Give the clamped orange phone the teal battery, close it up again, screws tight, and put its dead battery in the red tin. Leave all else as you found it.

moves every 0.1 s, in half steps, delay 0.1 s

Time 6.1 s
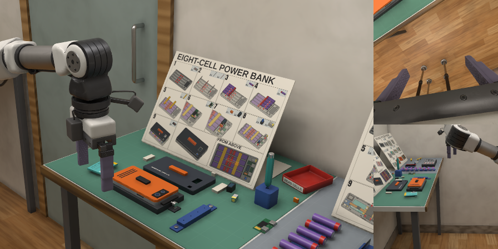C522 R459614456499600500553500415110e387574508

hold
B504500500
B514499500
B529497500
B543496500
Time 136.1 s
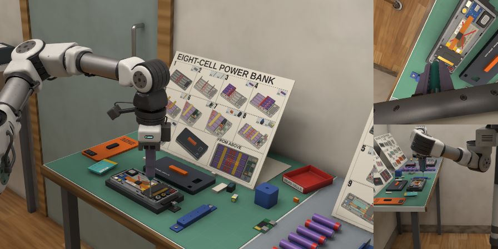C522 R484633495500600500489500599014e407580543

R500502500500374500500e500496498
R500502500500376500500e502502500
R500502500500376500500e500500500
R500502500498384500500e502508502
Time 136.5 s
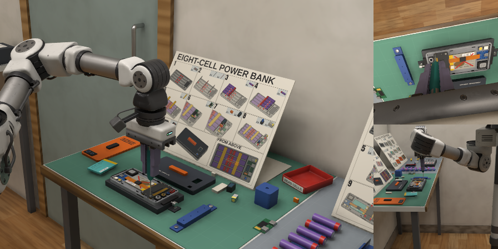C522 R484633495500600500417500555014e407580543

R500498500
R500494500500494500500
R500492500500556500500
R500492500500598500500e512528508
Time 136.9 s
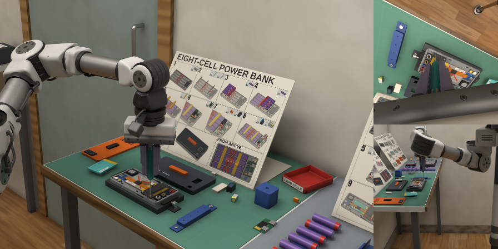C522 R484632495500600499401500511014e407581543

R500496500500620500500
R500496500502624500500
R500498498500624500500e510520504
R502500500500624500500e504504500
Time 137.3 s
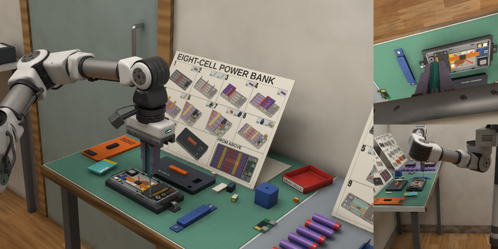C522 R484631495500600499435500576014e409588545

R500500500500624500500e498496500
R500500500500626500500e498496500
R500500500500626500500e500500500
R500498500500624500500e500500500
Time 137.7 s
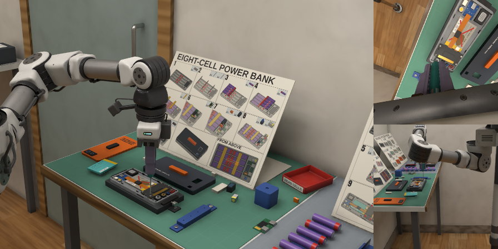C522 R484631495500600499516501599014e410588545

R500498500500624500500e502506502
R500498500500624500500e498496500
R500500500500626500500e500500500
R500500500500624500500e498494498
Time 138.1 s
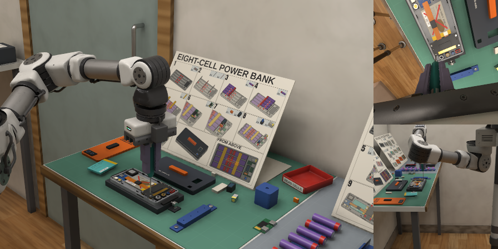C522 R484631495499600499586501551014e410589545

R500500500500624500500e498496500
R500500500502624500500e500498500
R500498500500626500500e502504502
R500500500500626500500e502508502
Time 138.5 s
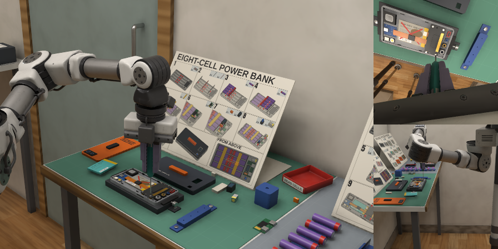C522 R484631495499600499595500467014e410588545

R500498500500624500500e498496500
R500500500500624500500e502502500
R500498500500624500500e504510502
R500500500500618500500e508526506
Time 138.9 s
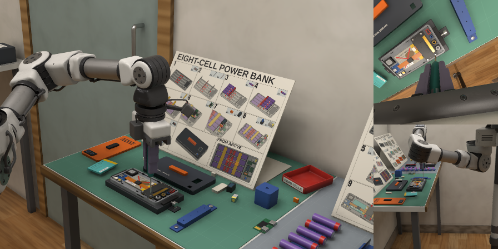C522 R484630495499600499536500407014e410589545

R500500500500576500500
R500500500502532500500
hold
hold
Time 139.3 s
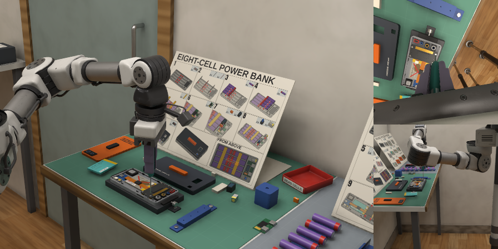C522 R484630495499600499481499402014e412592546

hold
R500506500498492500500
R500510500498484500500
R500512500
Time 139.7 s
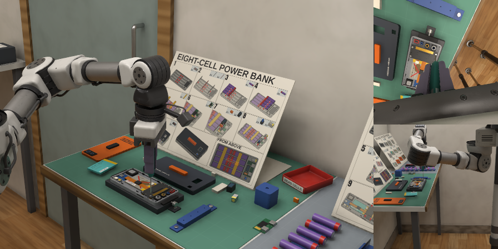C522 R484631495499600500482499402014e412592546

R500510500500490500500
R500506500500476500500
R500504500500452500500
R500504500500418500500
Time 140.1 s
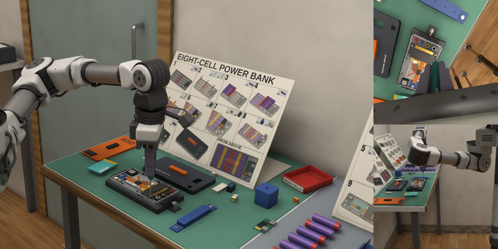C522 R484632495499600499494499400014e411592546

R500502498500392500500e483450487
R500502500500380500500
R500502500500378500500
R500502500500376500500e492476492
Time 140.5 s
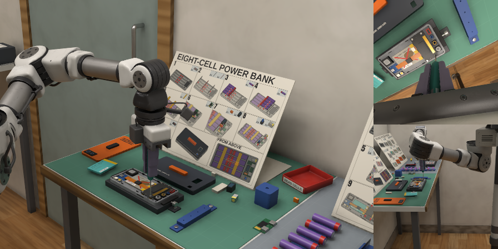C522 R484633495500600499557500418014e408583544

R500502500500376500500e500500500
R500502500500376500500e502502500
R500502500498378500500e502506502
R500502500500378500500e500498500
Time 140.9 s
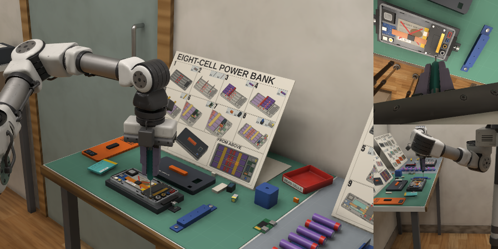C522 R484632495500600500600500491014e407580543

R500502500500376500500e502504502
R500502500500376500500e500502500
R500502500498376500500e498502500
R500502500498378500500e500506502
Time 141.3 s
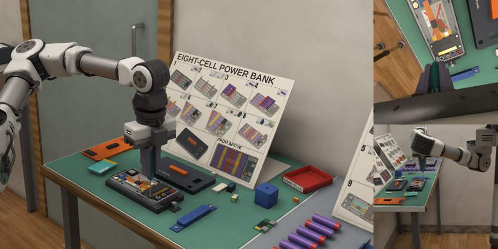C522 R484632495500600500572500569014e407580543

R500502500500378500500e500498500
R500502500500376500500e502504502
R500502500500376500500e500500500
R500502500498376500500e500502500
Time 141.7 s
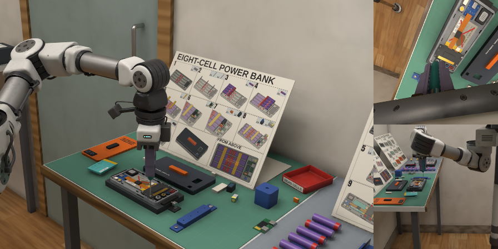C522 R484632495500600500494500600014e407580543

R500502500498378500500e500502500
R500502500500376500500e500498500
R500502500500376502500e502504502
R500502500500376502500e500498500
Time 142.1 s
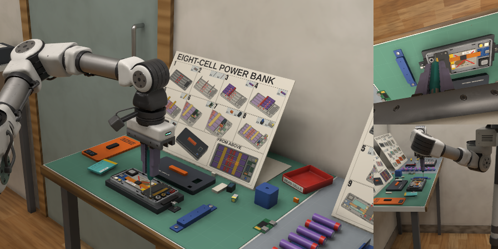C522 R484632495500600500420500561014e406580543

R500502500498378500500e500506502
R500502498500378500500e494486496
R500502498500386500500
R500498498
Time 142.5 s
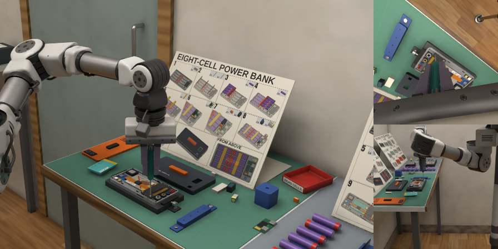C522 R484632495500600499402500479014e406579543

R500494500500494500500
R500492500498556500500
R500492500498598500500
R500494500500620500500
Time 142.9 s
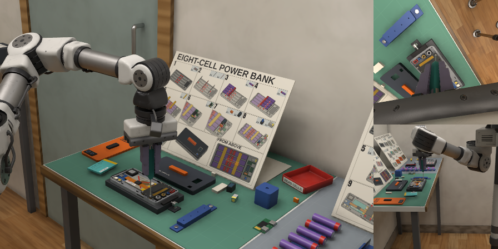C522 R484632495500600499406499466014e406577542

R500498500502624500500
R500498500502624500500
R500500500500626500500e510524506
R500500500500626500500e506512502
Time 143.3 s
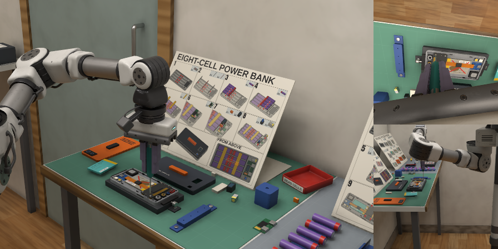C522 R484631495500600499412500548014e409587545

R500500500500624500500e500500500
R500498500500624500500e502506502
R500498502500624500500e498494498
R500500500500624500500e500500500
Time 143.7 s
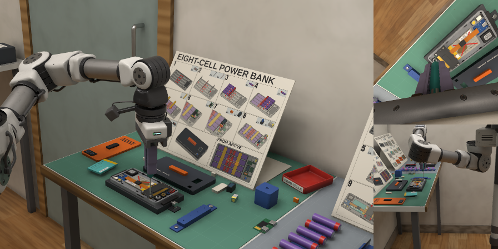C522 R484631495499600499481501598014e410589545

R500500500500624500500e498498500
R500500500500624500500e498498500
R500498500500624500500e498498500
R500498500500626500500e502502500
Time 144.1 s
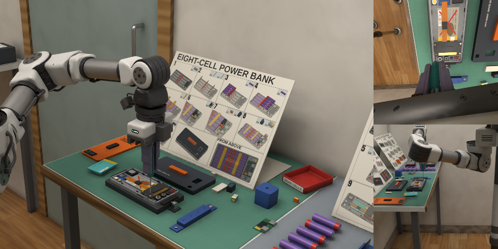C522 R484631495499600499563501578014e410588545

R500500500500626500500e502506502
R500500500500624500500e498496500
R500500500500624500500e502502500
R500498500500624500500e498494498
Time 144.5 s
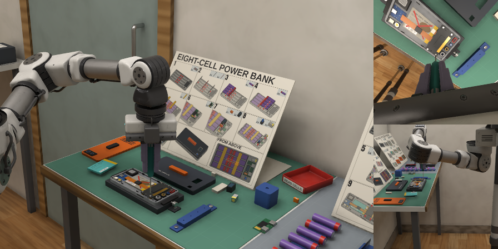C522 R484631495500600499600500502014e410589545

R500500500500626500500e500500500
R500498500502626500500e500492498
R500500500500618500500
R500500500500576500500
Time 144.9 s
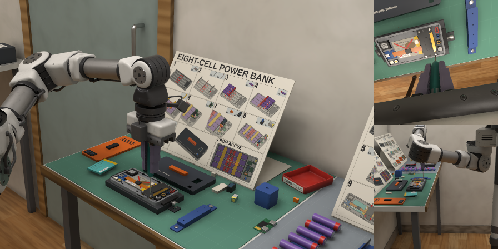C522 R484630495499600499566500425014e410588545

hold
hold
R500498498500500500500
R500500500500502500500
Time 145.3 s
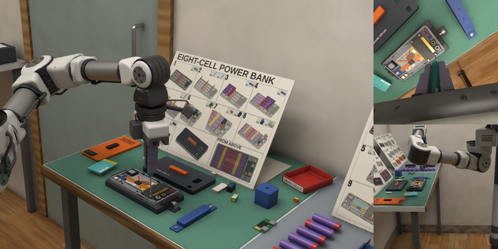C522 R484630495499600499537499407014e411591546

hold
hold
R500506500500498500500
R500510500
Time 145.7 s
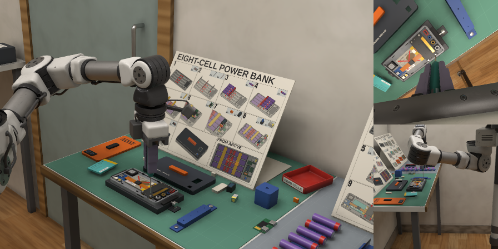C522 R484630495499600499536499407014e411591546

R500512500
R500510500500496500500
R500506500500476500500
R500504500500450500500e488474496
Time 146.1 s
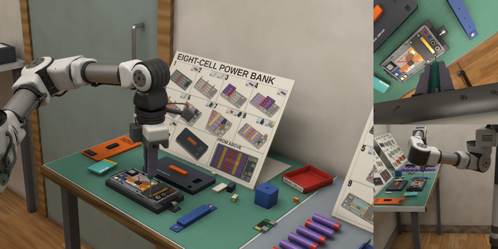C522 R484632495499600499538500407014e411592546

R500502500500418500500
R500502500500392500500
R500502500500378500500
R500502500500376500500e489464488
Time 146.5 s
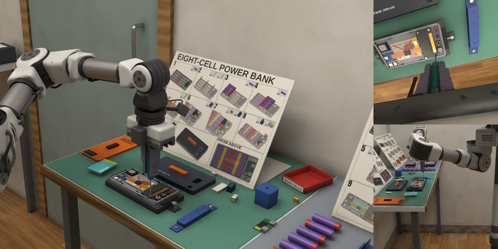C522 R484632495500600499579500438014e408585545

R500502500500376500500e492478492
R500502500500376500500e500498498
R500502500500374500500e502506502
R500502500500374500500e502506502
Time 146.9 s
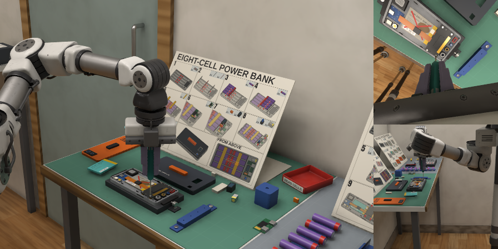C522 R484632495500600500598500521014e407580543

R500502500500376500500e502508504
R500502500500376500500e498498500
R500502500498376500500e500504502
R500502500498374500500e498500500
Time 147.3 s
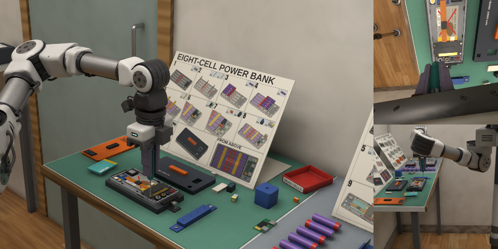C522 R484632495500600500547500588014e407580543

R500502500500376500500e500500500
R500502500500376500500e502504500
R500502500500376500500e500500500
R500502500498374500500e502506502
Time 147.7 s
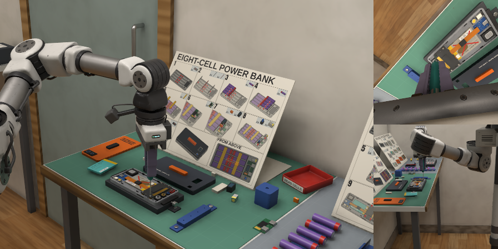C522 R484632495500600500463500593014e407580543

R500502500498374500500e500496498
R500502500500376500500e502504502
R500502500500376500500e502502500
R500502500500386500500e500504502
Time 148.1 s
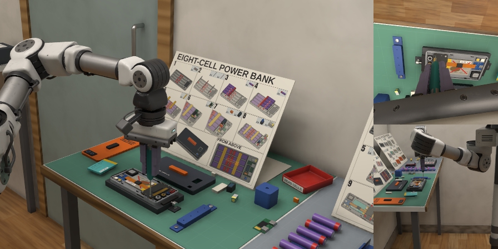C522 R484632495500600500405500531014e406580543

R500498500498434500500
R500494500500492500500
R500492500500556500500
R500492498500600500500
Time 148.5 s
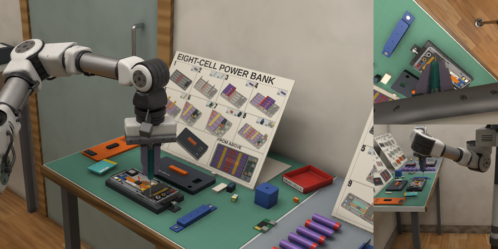C522 R484632495500600500401500483014e407580543

R500496500500620500500e516538511
R500498500500624500500
R500498500500624500500e508518504
R500498500500624500500e504508502
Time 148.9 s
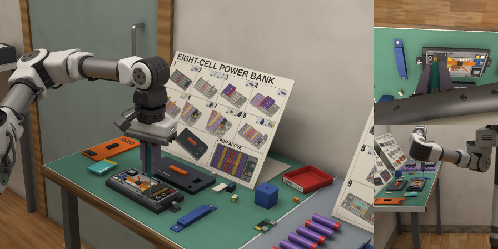C522 R484631495500600499417500556014e409588545

R500498502502624500500e502496498
R500500500500624500500e498494498
R500500500500624500500e500500500
R500500500500624500500e500504502
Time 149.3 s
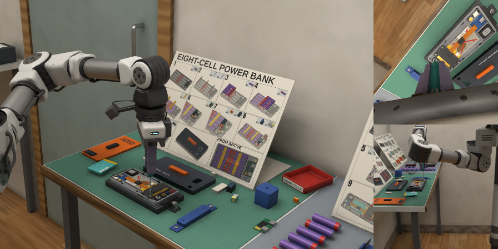C522 R484631495499600499489501599014e410588545

R500500500500626500500e504508502
R500500500500626500500e498494498
R500498500500626500500e500500500
R500498500500624500500e500494498
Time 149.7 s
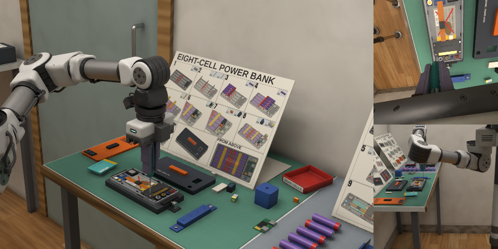C522 R484631495499600499569501572014e410589545

R500500500500624500500e500494498
R500500500500624500500e498496500
R500500500500626500500e502502500
R500498500500626500500e502506502
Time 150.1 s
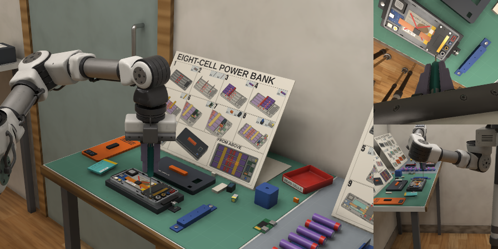C522 R484631495499600499600501494014e410588545

R500498500500624500500e498498500
R500498500500624500500e502502500
R500500500502624500500e502506502
R500500500500618500500e496490498
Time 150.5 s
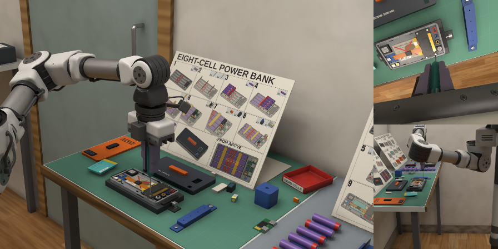C522 R484630495499600499559500419014e410588545

R500500500500576500500
R500498500500532500500
hold
hold
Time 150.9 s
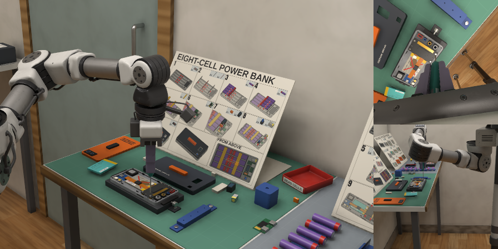C522 R484630495499600499507499400014e410588545

hold
R500506500
R500512500500498500500
R500514500
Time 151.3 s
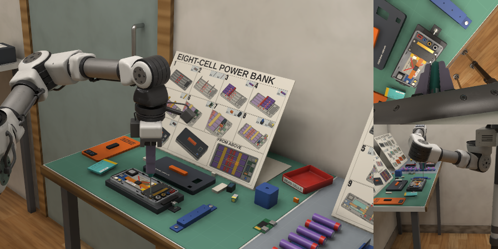C522 R484631495499600499507499400014e410588545

R500510500500494500500
R500506500500476500500
R500504500500452500500e490476494
R500502500500422500500
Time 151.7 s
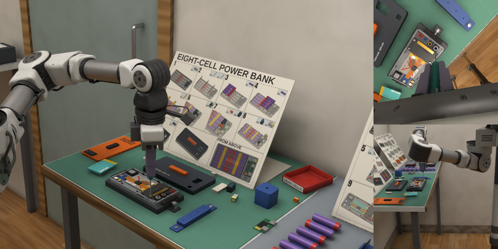C522 R484632495499600499518500402014e410588545

R500502500500398500500
R500502500500386500500e488468490
R500502500500384500500e492482494
R500502500500384500500e500504502
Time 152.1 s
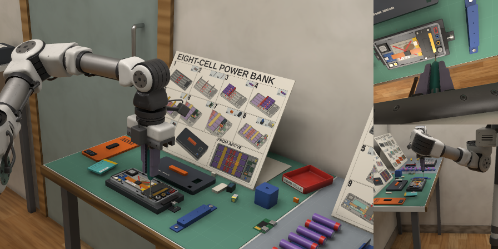C522 R484632495500600499577500437014e407580543

R500502500500382500500e498496500
R500502500500382500500e500502502
R500502500500384500500e498498500
R500502500500384500500e502506502
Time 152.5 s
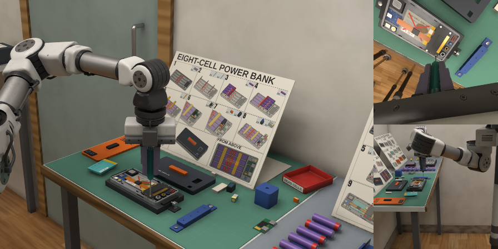C522 R484632495500600500599500514014e407580543

R500502500500384500500e502506502
R500502500500384500500e500504502
R500502500500384500500e500500500
R500502500498382500500e498498500
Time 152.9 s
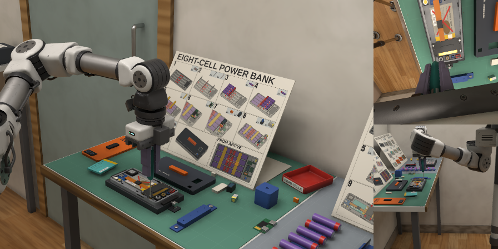C522 R484632495500600500558500581014e407580543

R500502500498382500500e502508502
R500502500500384500500e498498500
R500502500500384500500e502502500
R500502500500384500500e500498500
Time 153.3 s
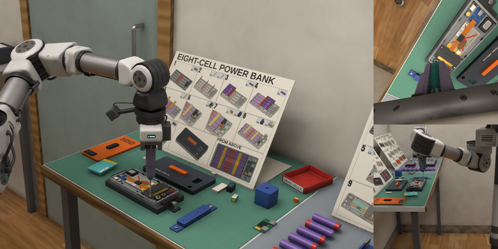C522 R484632495500600500481500598014e407580543

R500502500500384500500e502506502
R500502500500384500500e498496498
R500502500500390500500e500504502
R500502500498428500500
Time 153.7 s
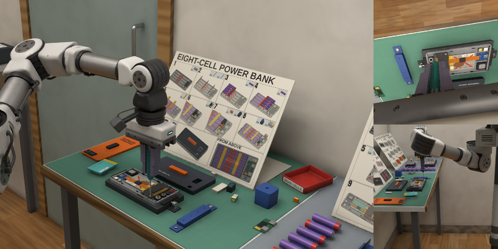C522 R484632495500600500415500553014e407580543

hold
R500502500500496500500
hold
hold
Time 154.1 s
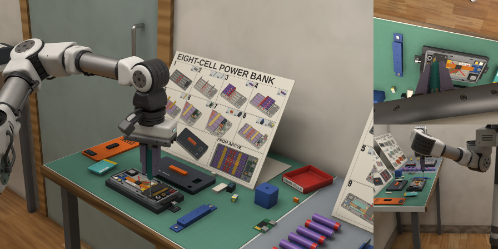C522 R484632495500600500406500533014e406580543

R500496500500510502500
R502488500500522502500
R514474501500536500500
R532464503500550500500
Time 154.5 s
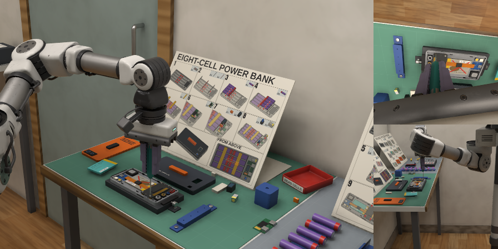C522 R484631495499600499409500542014e407580543

R556472506500580500500
R576486509500606500500e580542501
R586496510500620498500e588550498
R588496510500622498500e587542490
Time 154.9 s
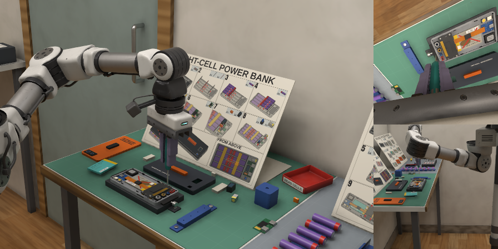C522 R496626497499600499449500586014e418584543

R586498510502622498500e575522483
R584498510502620498500e565496475
R584496510500620498500
R586494510500622498500
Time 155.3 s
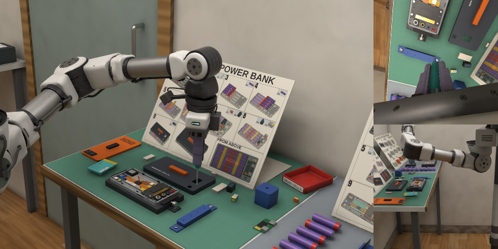C522 R513626498499600499531501595014e434589540

R588496510500624498500
R588498510502624498500
R588496510502624498500
R588496512502624498500
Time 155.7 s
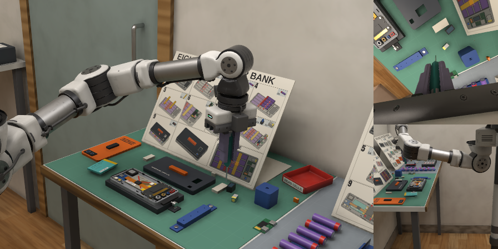C522 R531625500499600499592502539014e448592533

R586496512500622498500
R584498510500620496500
R574504507500604496500e548488450
R560510507502582498500e538482454
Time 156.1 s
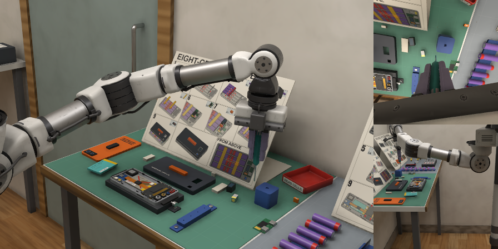C522 R547625502499600498590500457014e462593523

R536508506502550498500e521490473
hold
hold
hold
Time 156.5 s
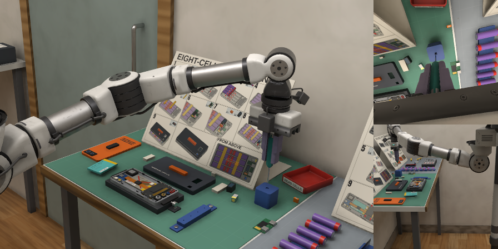C522 R553627503499600499573500432014e467591516

R502500500500500500500
hold
R500500500
hold
